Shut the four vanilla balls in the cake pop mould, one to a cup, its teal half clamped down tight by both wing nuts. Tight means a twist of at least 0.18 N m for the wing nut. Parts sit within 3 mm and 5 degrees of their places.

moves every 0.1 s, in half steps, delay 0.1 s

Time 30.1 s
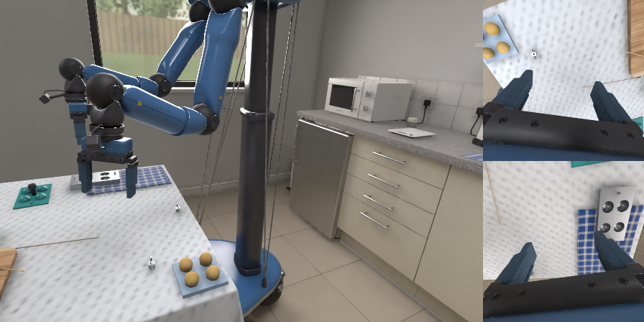C520 R364573483499600496445503584094e416529544 L427578398494600494400494503094e474545464

hold
B500500502
B499501508
B497502517
B495503526
B494503533
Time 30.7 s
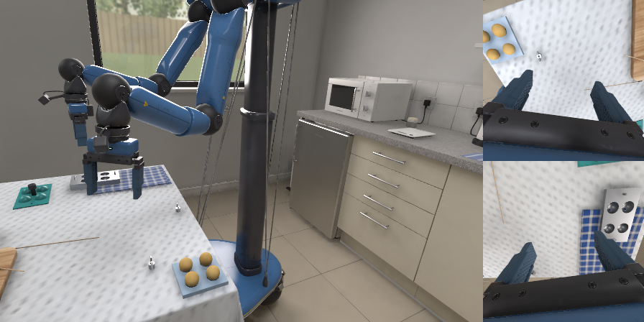C520 R368573477500600496441503581094e418529540 L435578395494600494400494498094e479545463

B493504541
B492505548
B491506554
B490506561
B489506566
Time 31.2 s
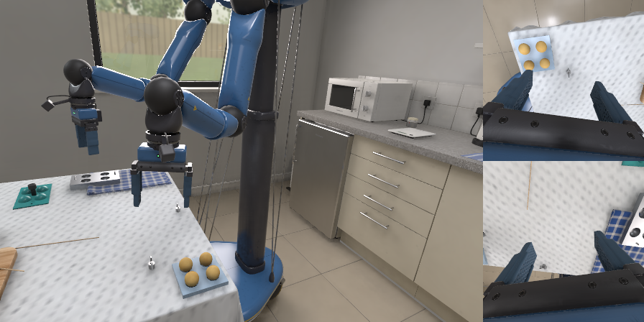C520 R389573453500600496427503568094e425529526 L470578386496600493402494479094e500545461

B489507571
B488507574
R502498501 B487507577
B486508580
B486508581
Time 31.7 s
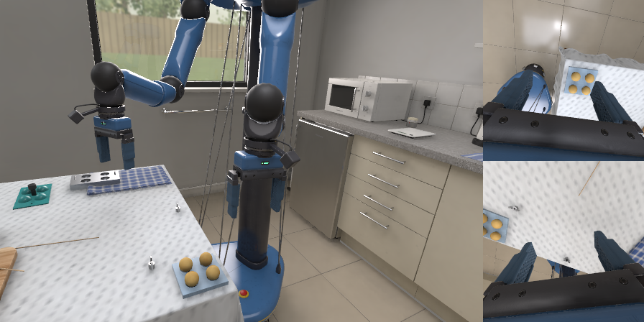C520 R426573427501600496410503544094e440529507 L524578386498600492412494452094e530545466

B486508581
B487507580
B487507578
B487507576
B488507573
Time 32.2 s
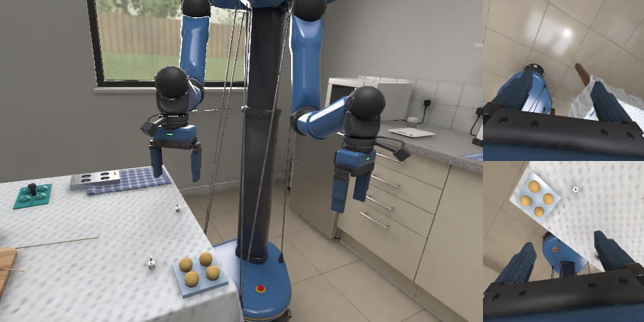C520 R473573412502600497401503515094e462529492 L578578402500600492431494428094e560545481

B489507569
B490507564
B490506558
B491505552
B493504545
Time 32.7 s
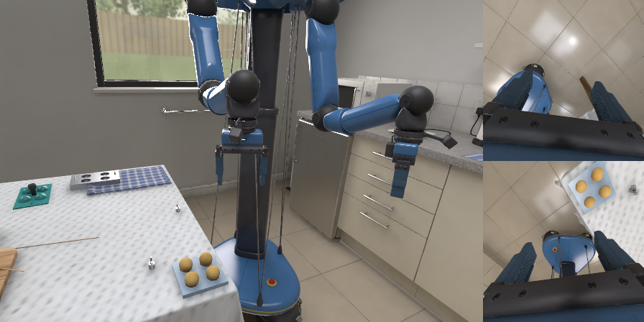C520 R511573411503600497400503491094e481529486 L615578426502600492450494414094e579545498

B494504538
B495503530
B496502522
B498501514
hold
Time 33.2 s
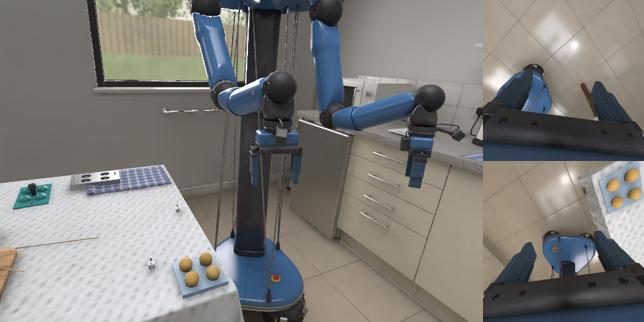C520 R527573413503600498402503481094e490529485 L630578440503600492459494409094e586545507

hold
hold
hold
hold
hold
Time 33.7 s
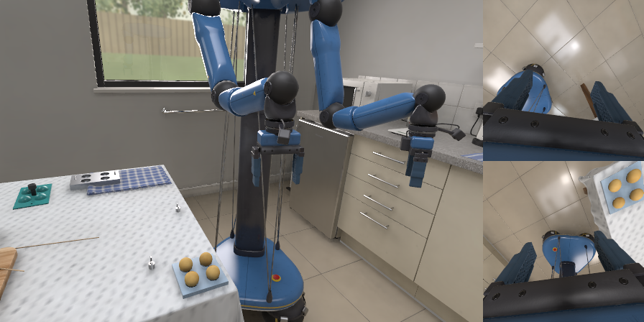C520 R527573413503600498402503481094e490529485 L629578439503600492459494409094e586545507

hold
R500510500e500510500 L500510500e500510500
R498526499e500526500 L500526500e500526500
R500540500e500538500 L500540500e499538502
R500548500e499542502 L500548500e499542502
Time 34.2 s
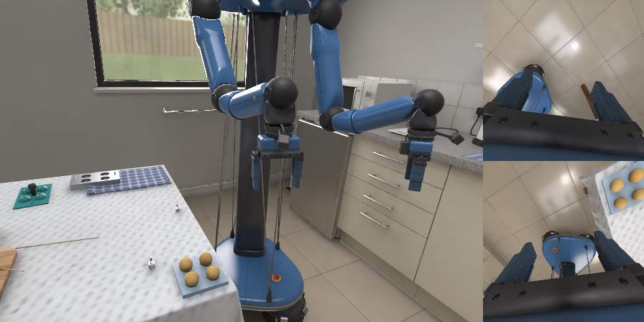C520 R527579413503600498402503481094e490534485 L629584440503600492459494409094e586550507

R500548500e499542502 L500548500e499542502
R500542500e500542500 L500542500e499542502
R500538500e500540500 L500538500e500540500
R499530502e501540498 L499530502e501540498
R499514502e501526498 L500514500e502526497
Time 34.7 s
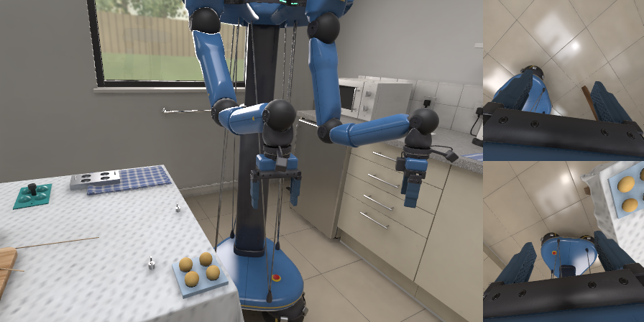C520 R527590413503600498402503481094e489545485 L629595440503600492459494409094e586561508

R500502500 L500502500
hold
hold
hold
R488504498496504500460
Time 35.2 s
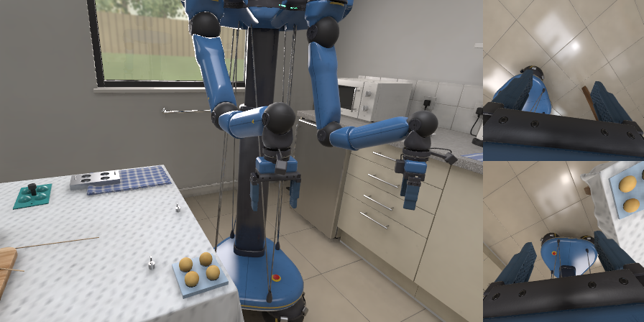C520 R527591413503600498402503481094e490546485 L629595440503600492459494409094e586562507

R473510492493508501460
R450516486486514501460
R433518481478520502500
R424524480476522502465
R419524480476522502500
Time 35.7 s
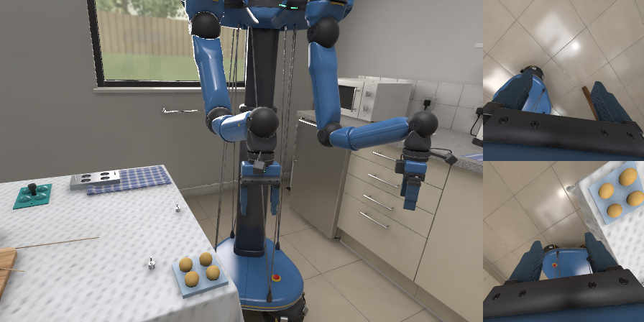C520 R513595409501598482400500495052e482553492 L629596440503600492459494409094e586562507

R418524479476522502500
R417524477473522503500
R417524477472520505500
R416524478472520505500
R416522478472520505500
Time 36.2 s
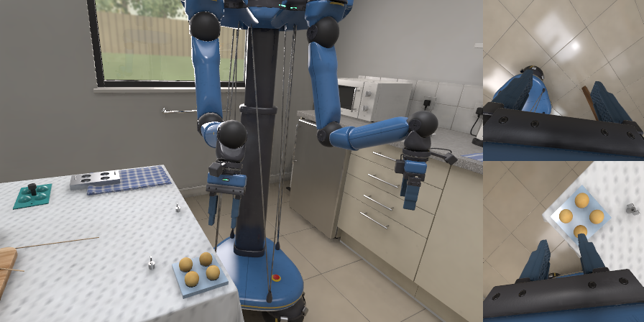C520 R489602403492591459401499516046e473560503 L629596440503600492459494409094e586562507

R418522479471518507500
R421520481471516507500
R427518482474514506500
R444514485479510504500
R464510491486508504500
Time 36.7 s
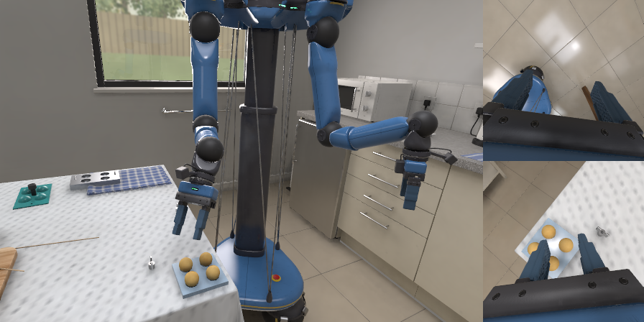C520 R469607398481578440405500530046e468563512 L629595440503600492459494409094e586562507

R482504495492504502500
hold
hold
hold
hold
R509506496
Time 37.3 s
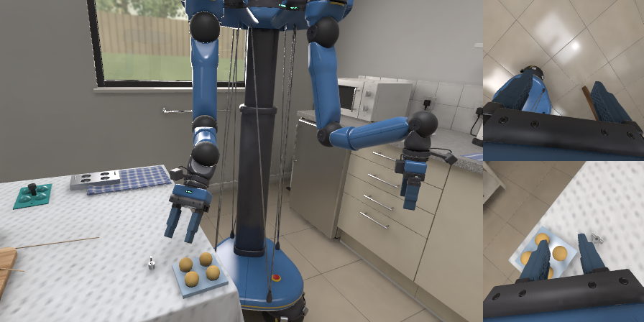C520 R467608397479576438405500532046e467563512 L629596440503600492459494409094e586562507

R518516489
R518536487
R515554490
R507560495
R503556499
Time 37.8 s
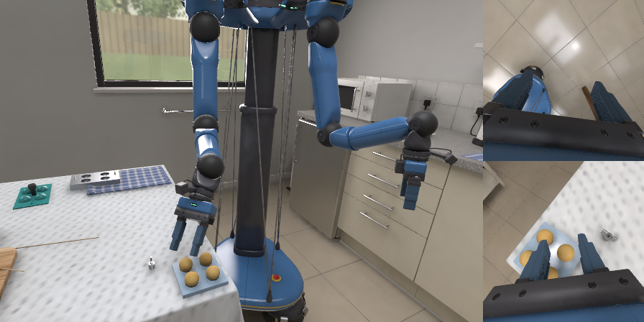C520 R471619394479576438405500532046e469562508 L629596440503600492459494409094e586562507

R502538501
R499520502
R499508502
hold
hold
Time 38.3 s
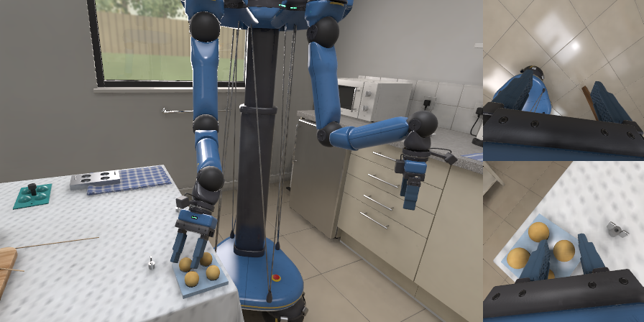C520 R471625394479576438405500532046e469562507 L629596440503600492459494409094e586562507

R500500500500500500485
hold
hold
hold
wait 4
R500482500
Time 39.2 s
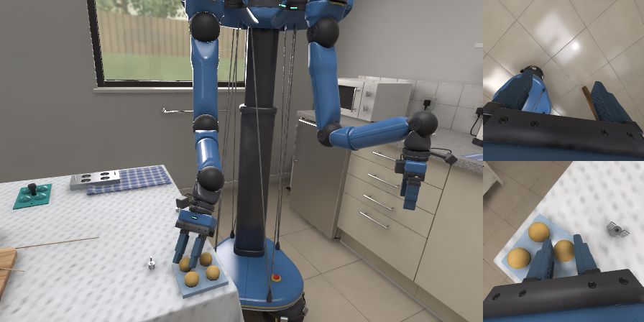C520 R471625394479576438405500532033e469562507 L629596440503600492459494409094e586562507

R500464500
R499444502
R500432500
R500440500
R500458500
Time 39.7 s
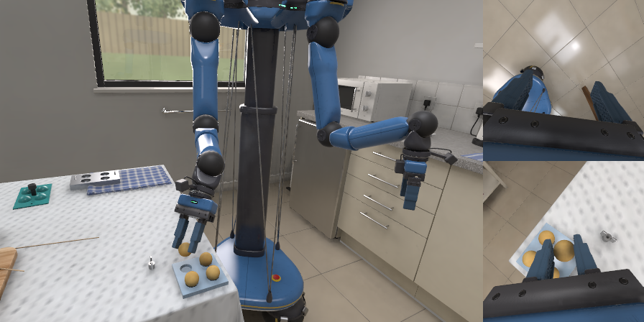C520 R471610394479576438405500532033e469562509 L629596440503600492459494409094e586562507

R500478500
hold
hold
R495484504500504500500
R492464510500508500500
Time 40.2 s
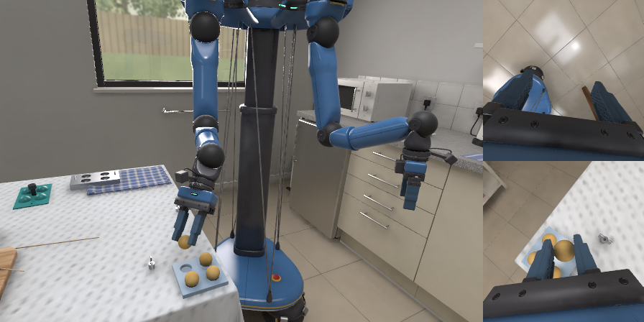C520 R470606395478576438406500533033e469562510 L629596440503600492459494409094e586562507

R487438516500512500500
R482416520501516498500
R478402522503518499500
R475398525502520501500
R470404529502522501500
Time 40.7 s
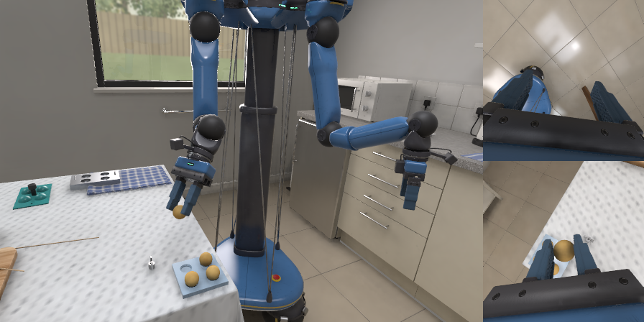C520 R465584400470576443411500546033e469562509 L629596440503600492459494409094e586562507

R466416536500522500500
R452440549500522500500
R438466566502520501500
R429484577502520501500
R425496584501522498500
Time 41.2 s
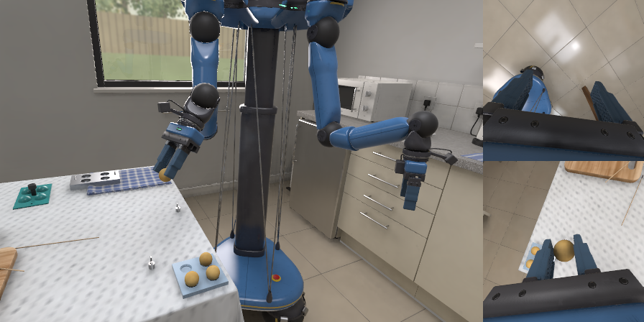C520 R451570416460577450422500563033e467564514 L629596440503600492459494409094e586562507

R423500585501522498500
R423500585502522501500
R423502585502522501500
R423502585502522501500
R424500586502522501500
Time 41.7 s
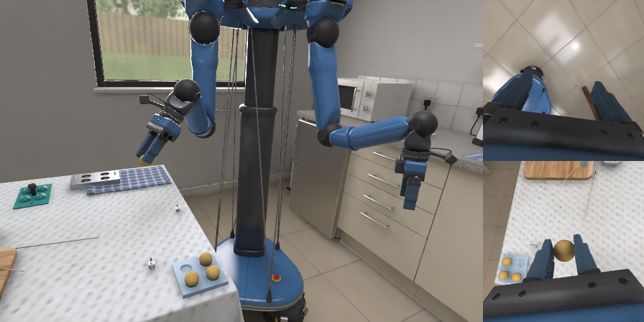C520 R430570439452578459436500577033e464566531 L629596440503600492459494409094e586562507

R424500586502522501500
R424500586500520500500
R424500586500520500500
R424500586502522501500
R424500586502522501500
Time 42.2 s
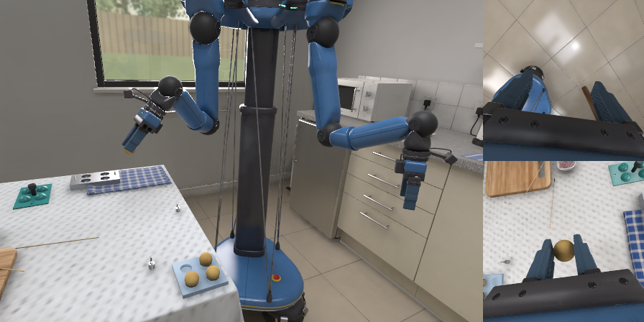C520 R410570463445578470452500588033e467566543 L629596440503600492459494409094e586562507

R424500586502522501500
R424500586502522501500
R424500586501522498500
R424500586500522500500
R424500586502522501500
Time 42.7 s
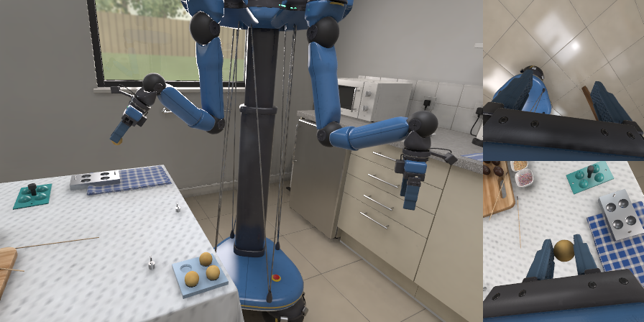C520 R389570486441579481471501596033e473565544 L629596440503600492459494409094e586562507

R424500586502520501500
R424500586502520501500
R427504585500522500500
R434518578500522500500
R445538566503522499500
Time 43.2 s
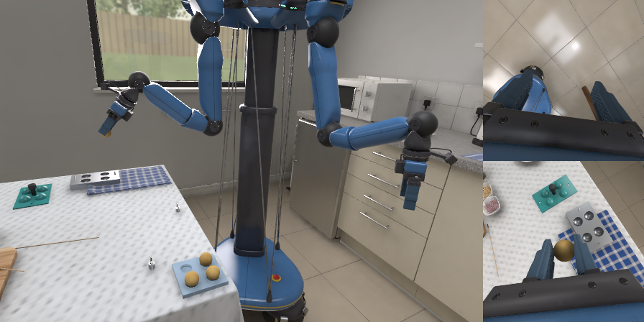C520 R370572509439579493490501599033e470566538 L629596440503600492459494409094e586562507

R459564548503522499500
R472586535500522500500
R480602528500522500500
R483606523502520501500
R485602523502520501500
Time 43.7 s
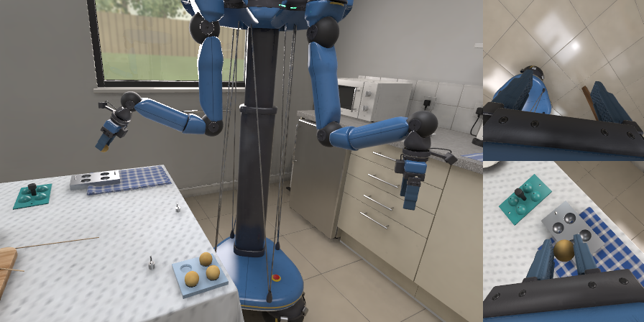C520 R362595518440580506510500600033e472566538 L629596440503600492459494409094e586562507

R486594522500518500500
R489572515500514500500
R494548510500510500500
R497524505
hold
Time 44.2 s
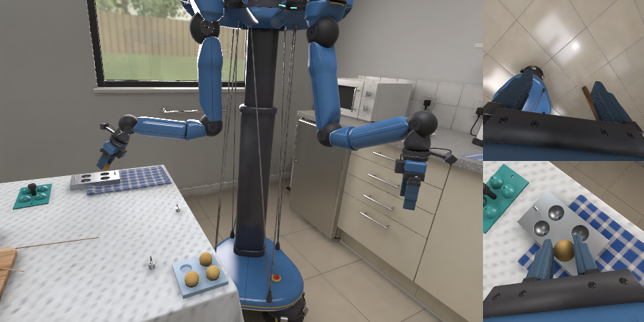C520 R359612522441580513521500598033e471566537 L629595440503600492459494409094e586562507

hold
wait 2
R498500499
R495502497
R493502496
R495500497
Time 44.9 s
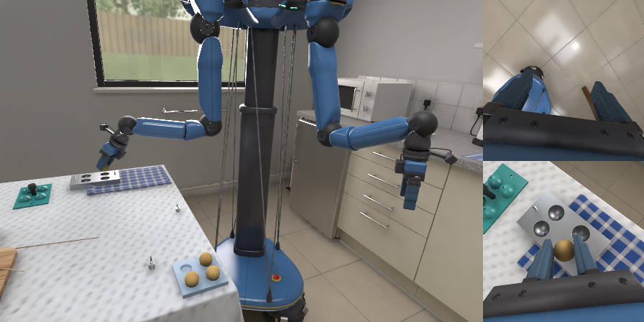C520 R358612521441580513521500598033e470566537 L629596440503600492459494409094e586562507

R497500498500498500500
hold
hold
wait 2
R502514501
R502530501
